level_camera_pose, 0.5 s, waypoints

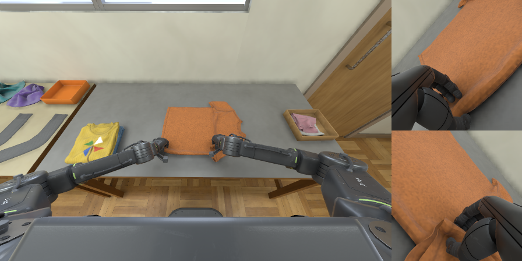R 104 608 325, 0 100 0, -23 0 97, 11, tips 14 32 101, 17 54 104, 3 58 104, -11 58 102, -23 59 92. L -160 611 310, 1 100 4, -21 4 -98, 27, tips 13 -23 103, 17 -62 105, 3 -64 104, -11 -63 102, -23 -65 92. Base. Head 0 54. Camera 1403, 0 81 58, 100 0 0
R526652331500600500477500597011t500500500i500500500m500500500r500500500l500500500 L460653327501600504479504402027t500500500i500500500m500500500r500500500l500500500 B500500500 E500500

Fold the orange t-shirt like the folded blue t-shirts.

R526652330500600501476499597000t500506499i500493499m500492500r500492500l500492500 L460653329501600505479505402002t501486497i500513498m500510500r500509500l500510500
